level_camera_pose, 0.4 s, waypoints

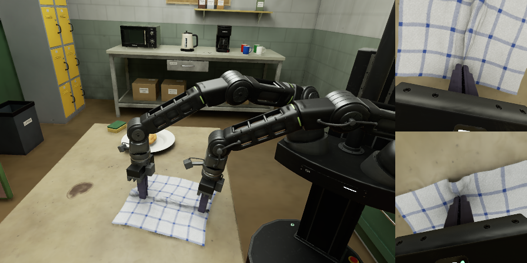R -175 603 684, 0 100 0, 27 0 96, 2. L 38 601 624, -15 99 4, 27 0 96, 2. Camera 618, 2 44 90, 100 -4 0
R456651421500600500527500596002 L510650406485599504527500596002

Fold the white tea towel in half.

R456635421500600497527503596000 L510635406483599496527509596000
